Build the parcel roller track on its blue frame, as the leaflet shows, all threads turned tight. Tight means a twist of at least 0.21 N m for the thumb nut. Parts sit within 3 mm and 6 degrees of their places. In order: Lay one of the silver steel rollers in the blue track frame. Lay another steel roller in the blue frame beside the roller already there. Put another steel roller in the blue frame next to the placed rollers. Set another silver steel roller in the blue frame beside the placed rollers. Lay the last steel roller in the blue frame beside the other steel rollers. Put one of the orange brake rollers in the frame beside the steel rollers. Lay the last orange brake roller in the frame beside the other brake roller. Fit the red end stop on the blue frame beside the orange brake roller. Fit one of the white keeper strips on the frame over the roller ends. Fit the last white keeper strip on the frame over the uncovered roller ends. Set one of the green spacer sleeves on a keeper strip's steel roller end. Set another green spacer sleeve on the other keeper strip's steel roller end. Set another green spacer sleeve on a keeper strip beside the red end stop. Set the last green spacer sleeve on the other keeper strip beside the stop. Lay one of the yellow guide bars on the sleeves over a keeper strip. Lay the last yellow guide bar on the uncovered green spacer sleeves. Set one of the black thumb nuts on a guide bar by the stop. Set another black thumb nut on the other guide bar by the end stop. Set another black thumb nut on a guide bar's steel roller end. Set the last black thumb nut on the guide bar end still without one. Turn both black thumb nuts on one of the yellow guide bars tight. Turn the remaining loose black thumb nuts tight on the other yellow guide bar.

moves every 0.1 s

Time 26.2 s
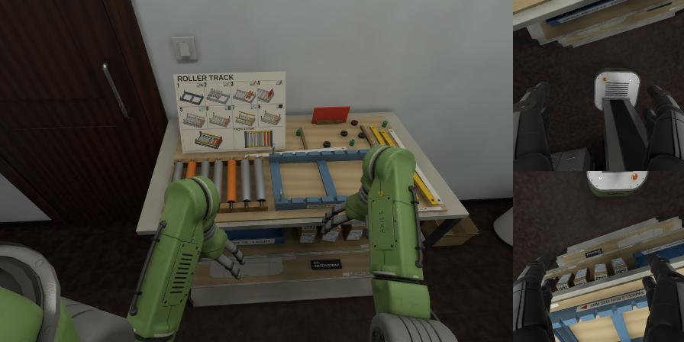C547 R565654340500600500403500524126t518426647i518574647m482574647r482426647e555611266 L472654319500600500597500476126t518574647i518426647m482426647r482574647e453616249 E514547

R500499499 L500499499
R500497499 L500497499
R500490499e500491500 L500490499e500491500
R500481499e500483500 L500482499e500483500
R500475499e500477501 L500475499e500478501
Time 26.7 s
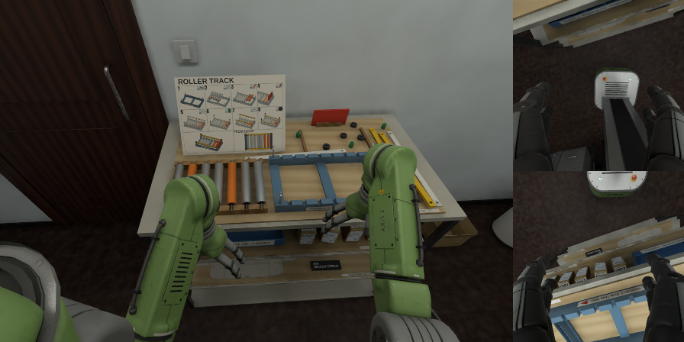C547 R565653340500600500403500524126t518426647i518574647m482574647r482426647e555611266 L472653319500600500597500476126t518574647i518426647m482426647r482574647e453616249 E514547

R500475499e500477501 L500475498e500478501
R500479499e500478500 L500479499e500478500
R500486499e500484499 L500487499e500484499
hold
hold
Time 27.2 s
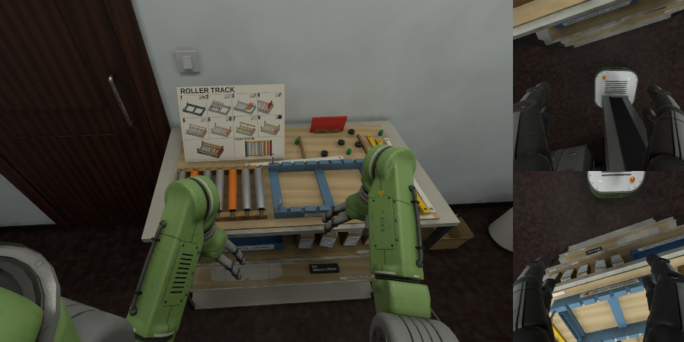C547 R565654340500600500403500524126t518426647i518574647m482574647r482426647e555610266 L472654319500600500597500476126t518574647i518426647m482426647r482574647e453615249 E514547

hold
hold
L499499499
R504499496500498500500t500504500i500496500m500496500r500504500 L499499504500497500500t500495500i500505500m500505500r500495500
R517501490500492500500t500510500i500490500m500490500r500510500 L499499516500491500500t500490500i500510500m500510500r500490500
R531502484500486500500t500512500i500489500m500489500r500511500 L499500531500483500500t500488500i500512500m500512500r500488500
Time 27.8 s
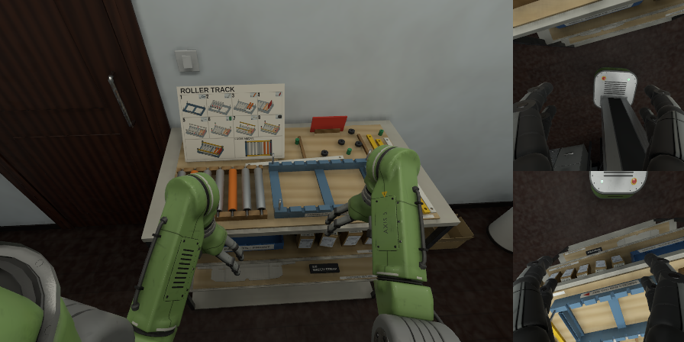C547 R568653338500600500402500519122t518431647i518569647m482569647r482431647e556610265 L472653322500600500598500481121t518569647i518431647m482431647r482569647e454616252 E514547

R543503479500481500500t500510500i500489500m500489500r500511500e511507487 L499500543501477500500t500490500i500511500m500511500r500489500e506503522
R549503475500478500500t500507500i500489500m500489500r500511500e512510488 L496501547501472500500t500493500i500511500m500511500r500489500
R550503473500476500500t500505500i500489500m500489500r500511500 L487501542500467500500t500495500i500511500m500511500r500489500
R549503473500476500500t500505500i500489500m500489500r500511500 L477501532500465500500t500495500i500511500m500511500r500489500
R549502473500477499500t500506500i500489500m500489500r500511500 L467500521501463500500t500494500i500511500m500511500r500489500
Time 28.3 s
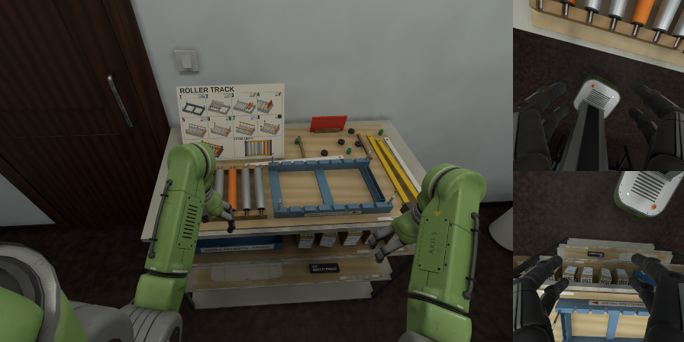C547 R593655326499600501402499480092t518444647i518552647m482552647r482448647e562612257 L466654343500600499594500533091t518556647i518449647m482449647r482551647e456616271 E514547

R549502472500477499500t500507500i500489500m500489500r500511500 L461501514501463501500t500493500i500511500m500511500r500489500
R550501472500476499500t500508500i500489500m500489500r500511500 L460502511501463501500t500492500i500511500m500511500r500489500
R549501473500477499500t500509500i500489500m500489500r500511500 L460502511501463501500t500491500i500512500m500512500r500488500
R547502476499478499500t500509500i500488500m500488500r500512500 L461501512501462501500t500491500i500512500m500512500r500488500e491501514
R541503479499481499500t500509500i500488500m500488500r500512500 L461501513500463501500t500491500i500512500m500512500r500488500e490496514
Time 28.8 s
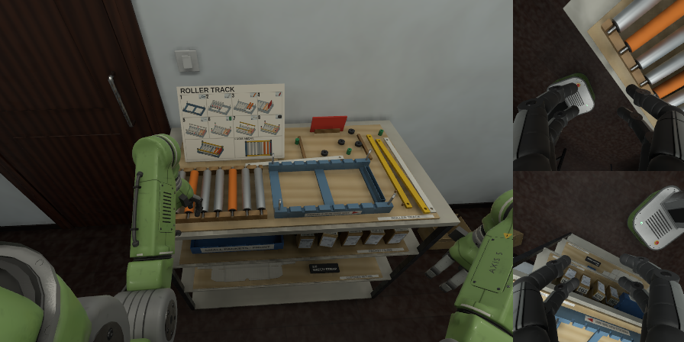C547 R619657313499600500418499442063t518456647i518535647m482535647r482465647e570609255 L446656351500600500552500586062t518544647i518465647m482465647r482535647e453619279 E514547

R530501484500486499500t500509500i500493500m500493500r500506500e508496500 L461502513500463500500t500491500i500505500m500505500r500495500e489495515
R518501489500491499500t500512499i500494499m500494499r500506499e504501499 L461502512501463500500t500488500i500506500m500506500r500494500e488496515
R508499495t500512499i500496499m500496499e506513503 L461501511501464501500t500488500e488493515
Rt500506499i500489498m500489498r500511498e503514502 L465501510500467501500t500494498i500511497m500511497r500489497
R499499499t500501500i500499500m500499500r500501500 L473501508500475501500t500498500i500502500m500502500r500498500
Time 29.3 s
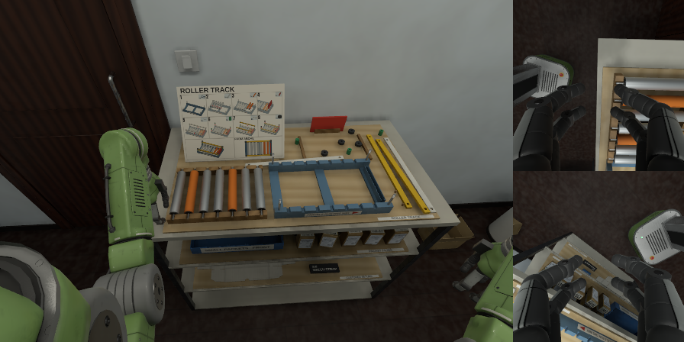C547 R628657308500600500428500431036t518472646i518524646m482524646r482475646e574611255 L426656358500600499489501599036t518528647i518476646m482476646r482524646e446615287 E514547

Rt500503500r500500501 L483500505501484501500t500496499i500504499m500504499r500496499
Rt500513497i500486495m500486495r500514495 L492500501501492501500t500486497i500516495m500516495r500484495
R500499499500499500500t500500501i500501500m500501500r500499500 Lt500498500i500497500m500497500r500503500
Rt500499501i500503501m500503501 L500498498500500500500
Li500489503m500489503r500511503
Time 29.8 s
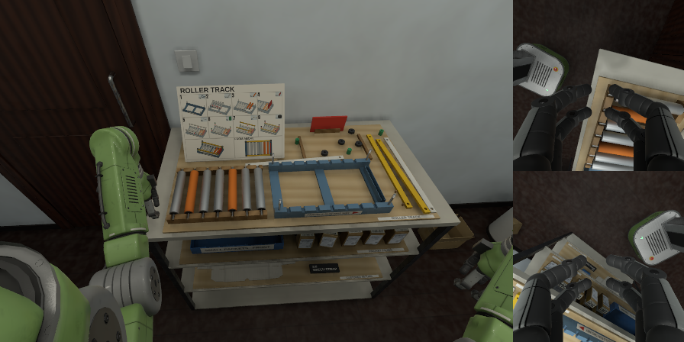C547 R628657308500600500428500430029t518475646i518521645m482521645r482479645e574610255 L421657359500600500474500596027t518523646i518480645m482480645r482520645e444616289 E514547

hold
hold
hold
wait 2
B501499500
B506494501
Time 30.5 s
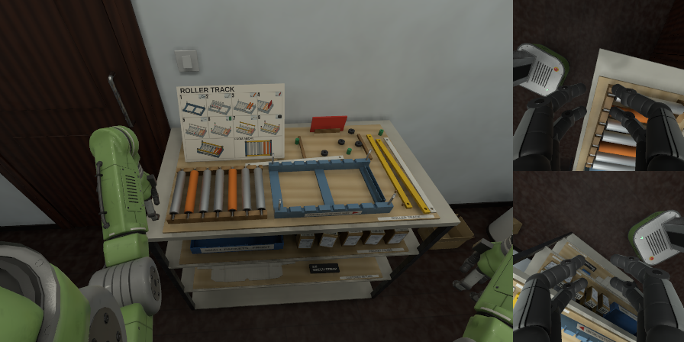C547 R628657308500600500428500430033t518475647i518524646m482524646r482476646e574610255 L421657359500600500474500597034t518525646i518475647m482475647r482525647e445616289 E514547

B513486501
R502501500 B522477502
B529470503
B536463504
B541458504
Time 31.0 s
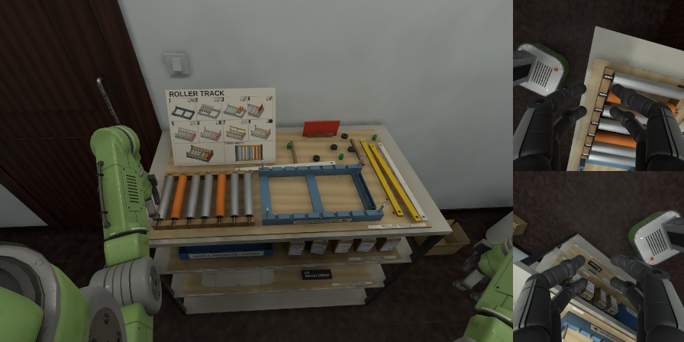C547 R629657308500600500428500430033t518475647i518524646m482524646r482476646e575611256 L422657359500600500474500597034t518525646i518475647m482475647r482525647e446616289 E514547

B545454505
B547452505
B547452505
B547452505
B545454505
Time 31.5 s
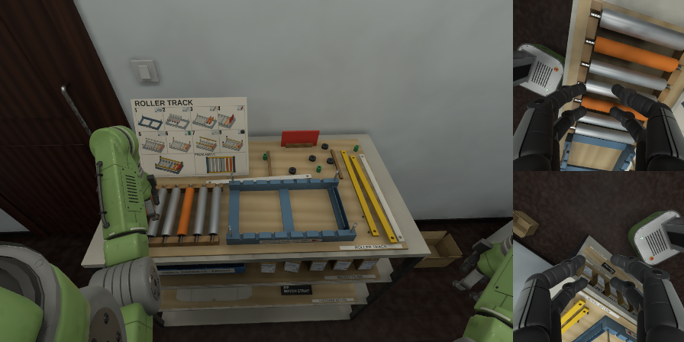C547 R628657308500600500428500430033t518475647i518524646m482524646r482476646e574610255 L421657359500600500474500597034t518525646i518475647m482475647r482525647e444616288 E514547

B541457504
B536462503
B531468503
B524476503
B516484502
